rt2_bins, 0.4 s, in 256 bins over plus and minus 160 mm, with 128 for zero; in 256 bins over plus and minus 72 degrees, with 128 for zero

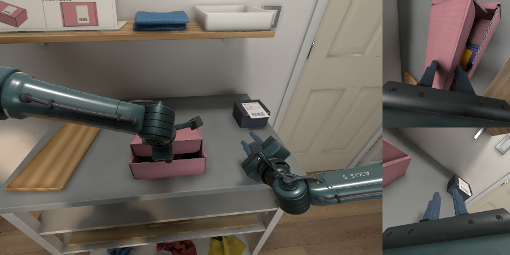R 494 -242 935, 98 -2 -18, 13 -64 76, 26. L 512 11 939, 62 -1 -79, -79 2 -62, 39. Base. Head -8 38. Camera 114 -12 1301, 78 -11 -62, -14 -99 0

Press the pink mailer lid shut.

0 181 68 117 83 133 137 194 116 128 120 129 169 128 112 128 128 128 128 128
